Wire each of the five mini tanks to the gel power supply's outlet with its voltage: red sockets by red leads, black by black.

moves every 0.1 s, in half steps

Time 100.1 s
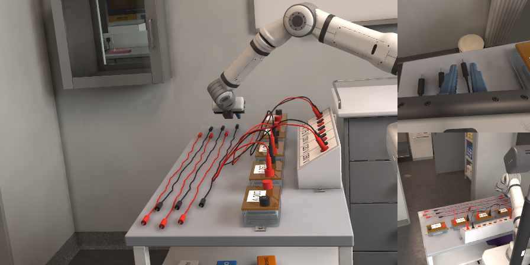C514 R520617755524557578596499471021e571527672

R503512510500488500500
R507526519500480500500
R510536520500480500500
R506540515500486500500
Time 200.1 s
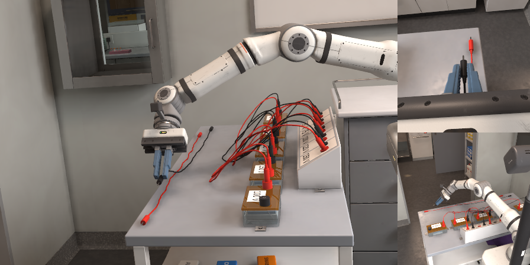C514 R462608573488569428401501517011e556536622

R528420503538492494500
R534432495538490494500
R541448483538490494500
R547458475538492494500
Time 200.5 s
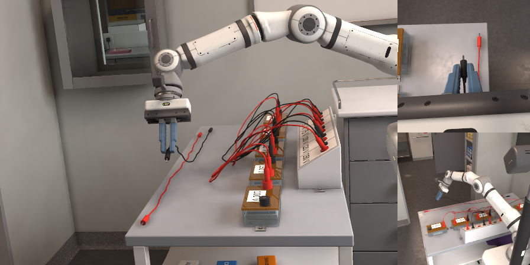C514 R468594573495586449401501510011e561525616

R555466466538492496500
R559472459536490496500
R562482454536490496500
R565488449537490498500
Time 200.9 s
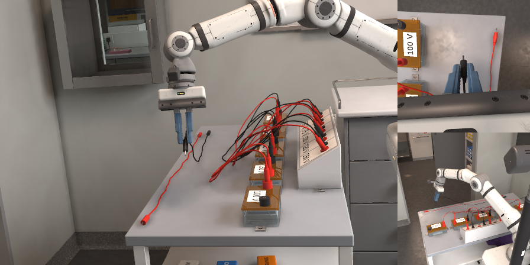C514 R480588565500596473400501504011e569516605

R568490446539492498500
R568488446539492498500
R568488444537492500500
R568490444537490500500
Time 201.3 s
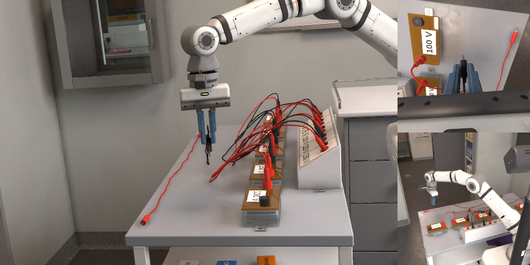C514 R494586554501600500400501498011e577511593

R568490446537490500500
R564492447537492500500
R561496450538492502500
R561502450538492502500
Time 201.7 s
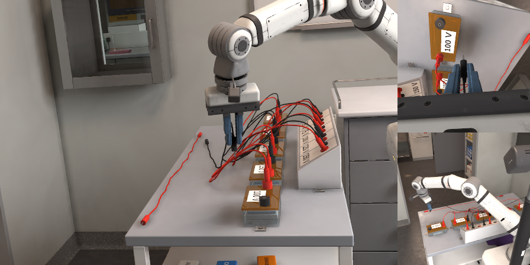C514 R508584543498596527400501492011e584512581

R556514454536492503500
R549528460536490503500
R539556469534492503500
R529576478530494504500
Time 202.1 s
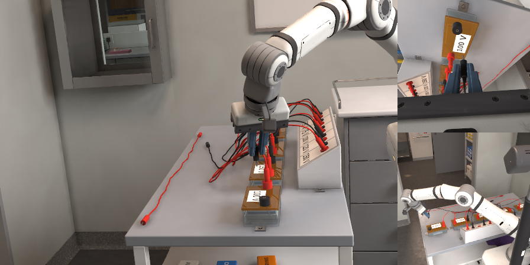C514 R518590535493586551401501486011e588519568

R517578487519496503500
R507562496
R502534499
hold
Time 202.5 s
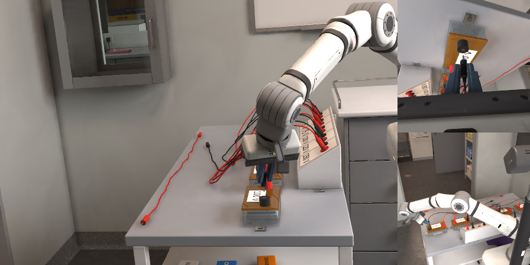C514 R521602534491581558401501484011e588526563

R500500500
hold
hold
R500500500
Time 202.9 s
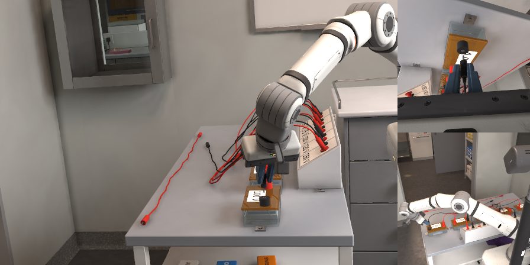C514 R521603534491581558401501484011e588526563

R500508500
R500514500
R500518500
R500518500
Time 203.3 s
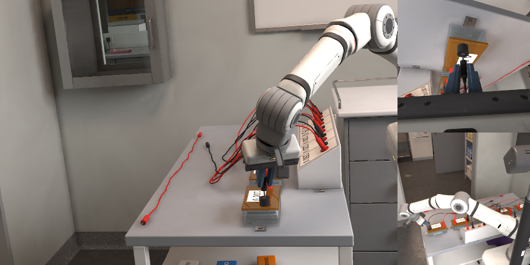C514 R521605533491581558401501484011e587527563

R500518500
R500518500
R500518500
R500518500
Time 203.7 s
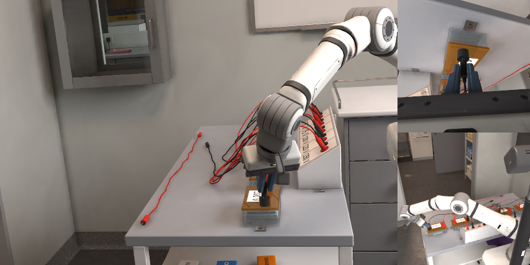C514 R521608533491581558401500484011e587529562

R500522500
R500524500499498498500
hold
hold
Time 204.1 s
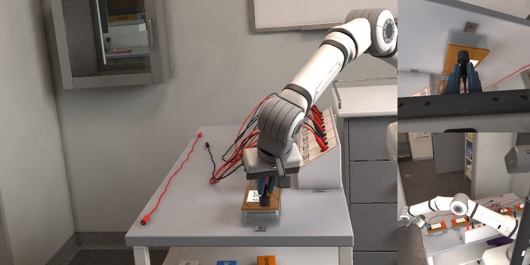C514 R521609533490580559401500484011e587530562

R500514500
R500508500498500499510
hold
hold
hold
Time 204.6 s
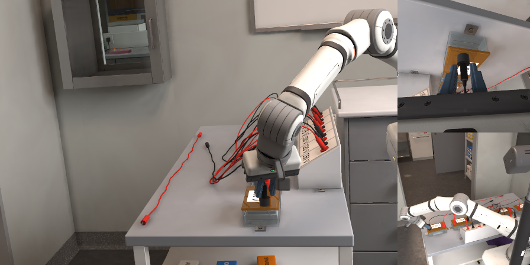C514 R521611534491581558401501484021e587530562

hold
R500498500
hold
hold
R502478491
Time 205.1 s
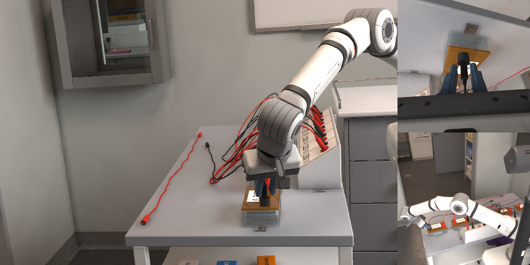C514 R521610534491581558401501484021e587529562

R502452483498496499500
R501424487493486498500
R497412503489476497500
R495410518484470496500
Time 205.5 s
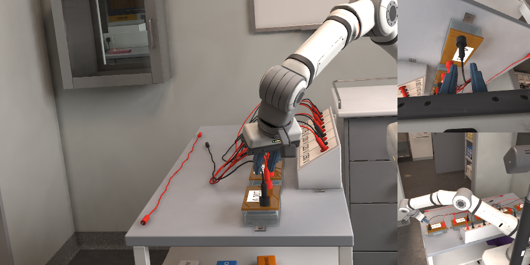C514 R520594532486584552404501472021e590521565

R492422531482468495500
R490436540484466494500
R489446544483466492500
R490454548483466492500
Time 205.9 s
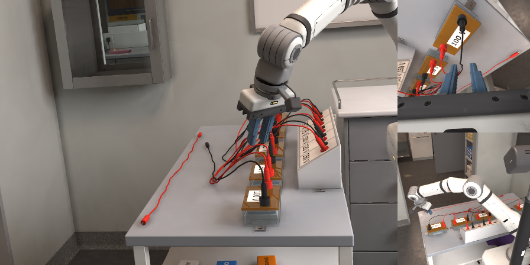C514 R518582540480591536414501449021e596503577

R489464553485466490500
R489472559487466489500
R490480561487468489500
R489488565486468487500
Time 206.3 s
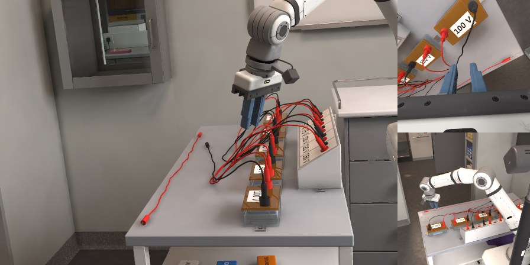C514 R516576553480596522429501430021e599492590

R490492569486466487500
R488498572488466487500
R491500573490466486500
R489504575491466484500
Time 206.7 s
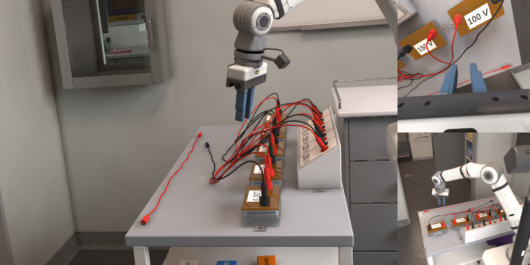C514 R513576567487599509448501415021e600487601

R490506577491466484500
R490504577491466484500
R492502577493466483500
R492502577495464483500
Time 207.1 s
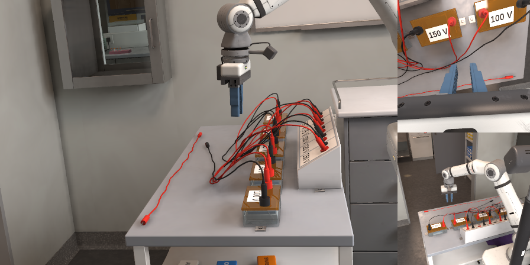C514 R511577582496600502467500405021e597487609

R492504577497464482500
R492506579497466482500
R492504579497466482500
R491502579499466482500
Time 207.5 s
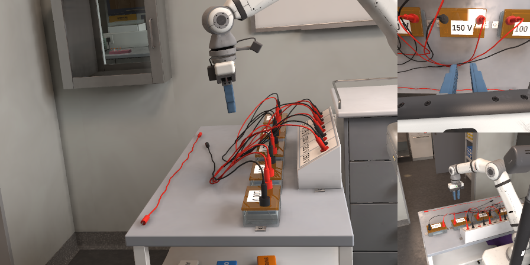C514 R509578600511599500495500400021e591490616

R491502579501466481500
R491504581501466481500
R492504583504466482500
R492502583504466482500
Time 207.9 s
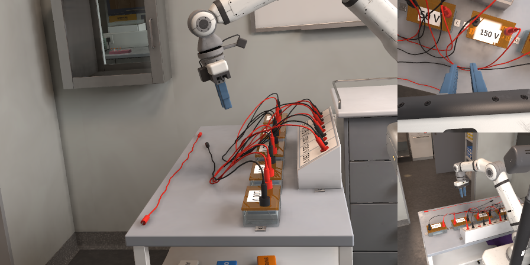C514 R507578617523597505520500402021e584495621

R491502581505466482500
R491502581505466482500
R490502584508466483500
R490502584508466483500
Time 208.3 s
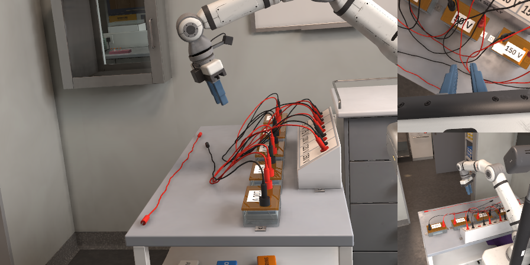C514 R505578634533593516543500410021e577501626

R490502584508466483500
R490502584510466485500
R490502586511466487500
R488502584513466486500
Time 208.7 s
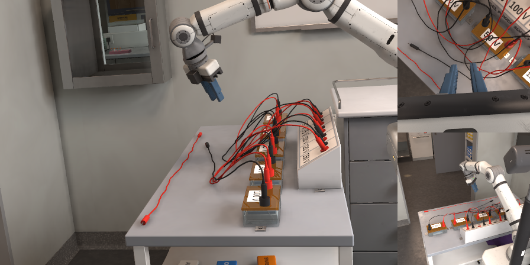C514 R502579652537588530564499423021e572507630

R488506584513466486500
R487510580513466488500
R488514578515466488500
R487518574516466489500
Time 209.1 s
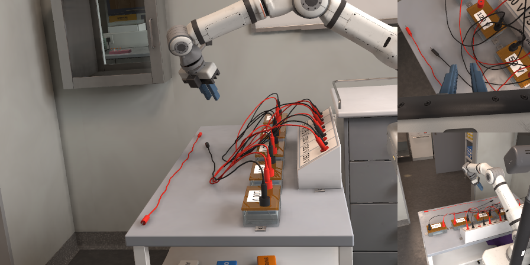C514 R499581669536580547581499441021e569512634

R486526570516464489500
R487532568516464491500
R489538565517466493500
R487546559517466493500
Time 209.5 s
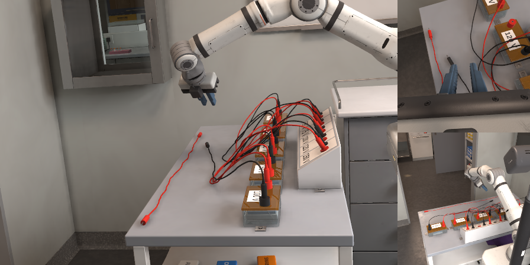C514 R496589683527572564593499462021e568513636

R486552554517466493500
R487560551517466495500
R487568549518466497500
R488578547518466499500
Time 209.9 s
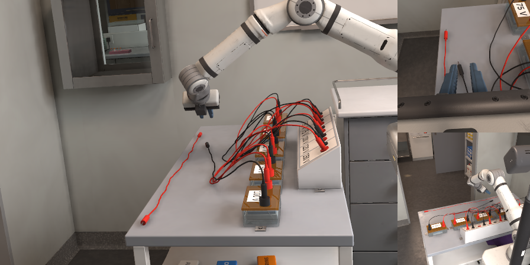C514 R493600692514564576599499483021e566516638

R489584542516470500500
R493578529510480499500
R495562514504490501500
R499534502
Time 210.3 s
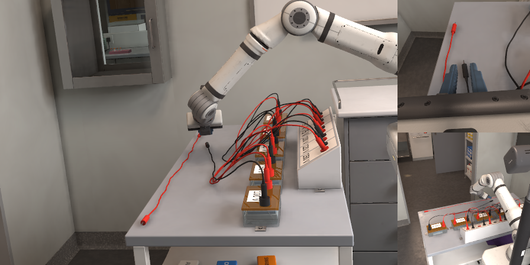C514 R492617698501557582600499499021e562523640

hold
R500500500500500500500
hold
R501502502
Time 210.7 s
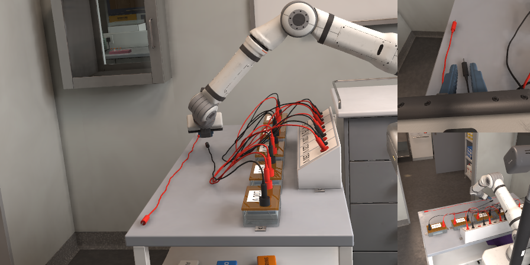C514 R492618698501557582600499499021e562524640

R503510512500494500500
R503524520500488500500
R502536522500490500500
R500538516502492499500
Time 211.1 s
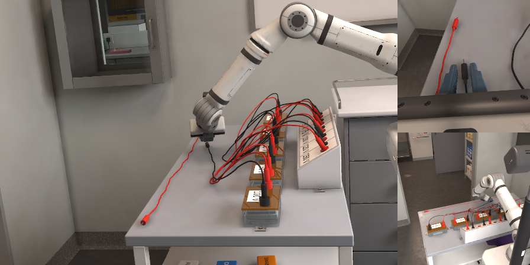C514 R492622702497557582600499504021e562525643

R500532508
R502522501500498500500
R502512499
hold
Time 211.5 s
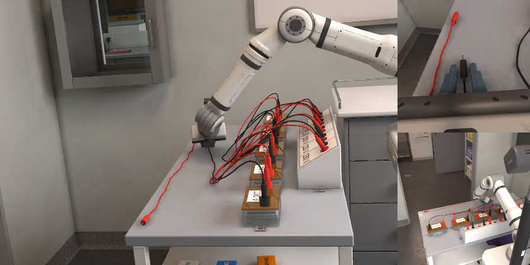C514 R492627703495557582600499507021e560528643

R500500500
R500498500500500500479
hold
hold
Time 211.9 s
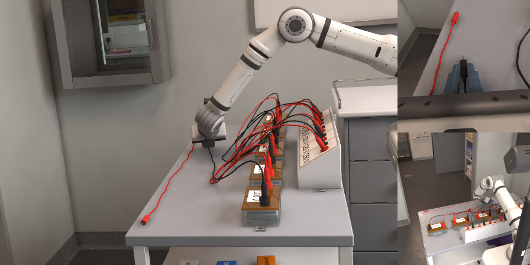C514 R492627703495557582600499507012e560528643

hold
hold
hold
R501476496
R502448493498504499500
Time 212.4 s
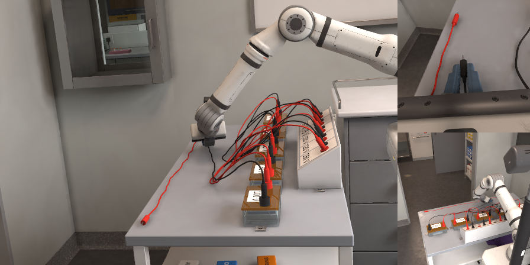C514 R492624702495557582600499506011e561527643

R506418486491510498500
R512402482487516497500
R515394479482520496500
R518394476481524497500
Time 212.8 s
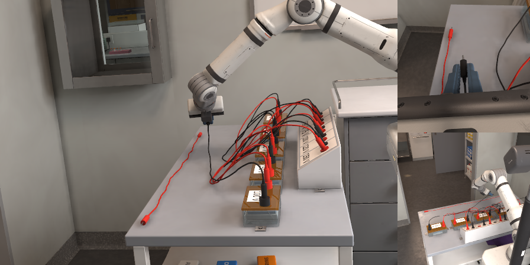C514 R494604699506565576600497495011e567516642

R518392476479526498500
R520392476479528498500
R524394475477530498500
R530400473477530500500
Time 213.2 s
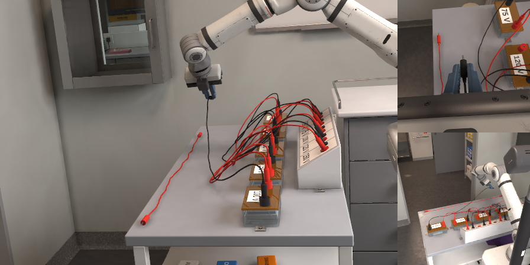C514 R499582693521576561597493476011e573507642

R540408472476530502500
R553416473476532502500
R565428472476532502500
R577440471476532504500
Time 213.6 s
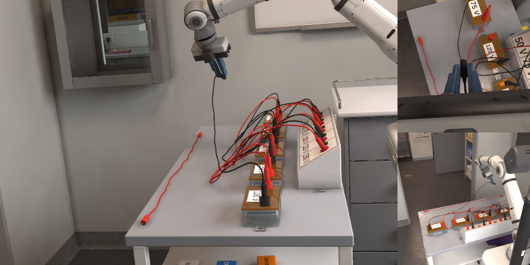C514 R510566687531586542589489456011e581499643

R592454471477532506500
R602466470479532508500
R605478465479532508500
R602488458477532508500
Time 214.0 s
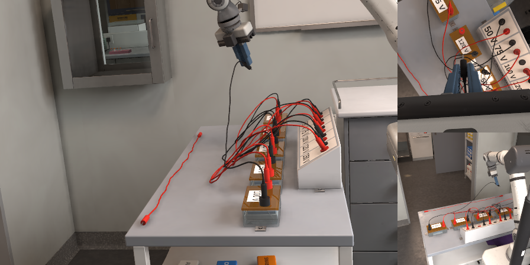C514 R531559680532592521578486439011e597486643

R598498450478532510500
R594506443480532512500
R588514435480532512500
R582522428480532512500
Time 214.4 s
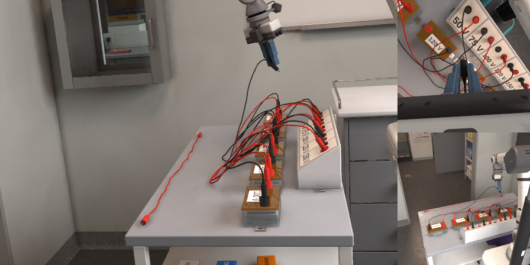C514 R550561668527596500564482425011e616476640

R576530423483532513500
R572534420483532515500
R566540422484532517500
R561546427484532517500
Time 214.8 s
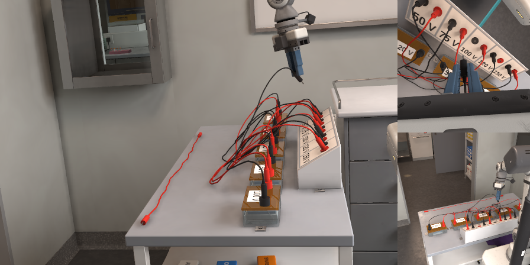C514 R565568652514598484548479415011e634471634

R553554438486532516500
R543564451486530516500
R527584470488528516500
R510596485490524515500
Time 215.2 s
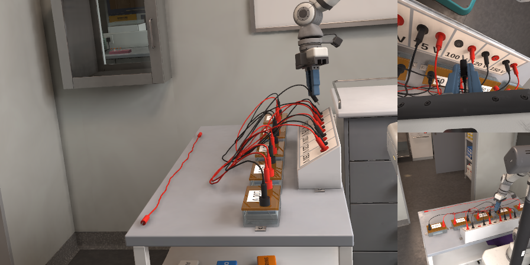C514 R573584643498596473531475408011e643469631

R499588496494516510500
R494566500497508505500
R496534501
hold
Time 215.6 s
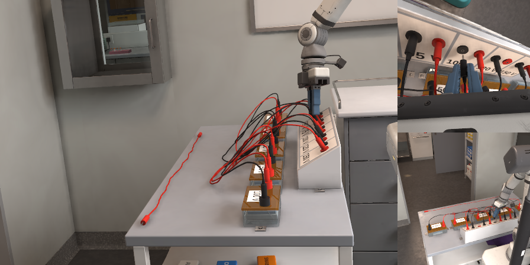C514 R572595643493596471527474407011e634471635

hold
R500500500
hold
hold
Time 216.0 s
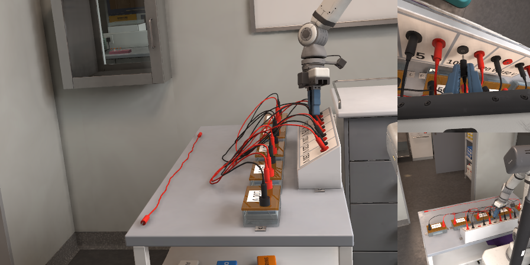C514 R572595643493596471527474407011e634471635

hold
R502506499
R506512498
R508516498
R510516499
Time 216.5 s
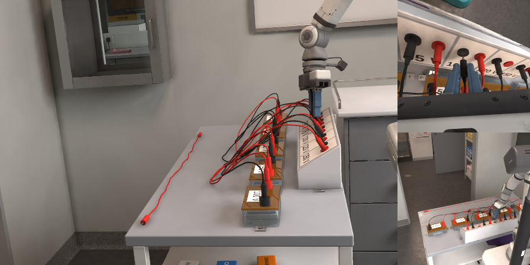C514 R573597643493596471527474407011e633471636

R510516499
R508516500
R508516498502500499500
R510516497
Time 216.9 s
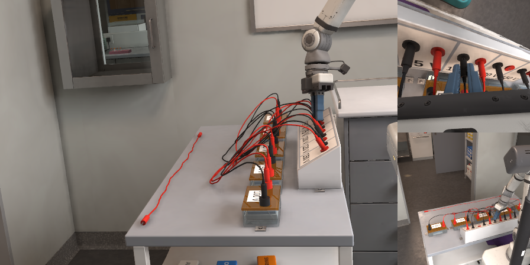C514 R574600642493595471527474407011e632471636

R510520499
R512520499
hold
hold
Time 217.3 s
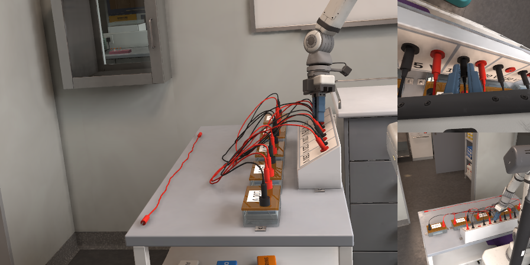C514 R575601642491595471527474407011e632471636

R506510498
R502504499501500496510
hold
hold
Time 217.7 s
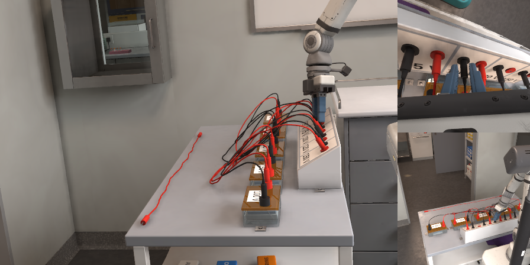C514 R575601642492595471526474407021e632471636

hold
hold
hold
R500474506
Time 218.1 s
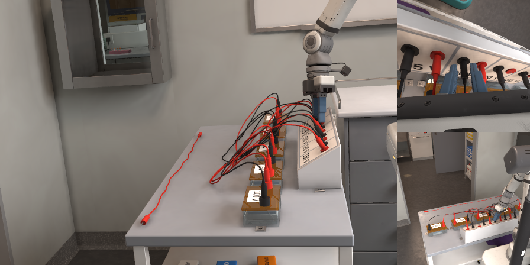C514 R575601642493596471526474407021e632471636

R500448515502498499500
R495422526503492495500
R485412535506486490500
R465416547508480485500
